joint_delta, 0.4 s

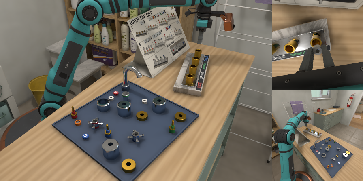R joints -9 23 69 0 89 27, 874 124 125, 0 0 -100, 32 95 0, 22. Base. Camera 567 -1078 652, -2 82 -58, 100 2 -1

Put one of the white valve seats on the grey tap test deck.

R502496541500464497478 B500500500
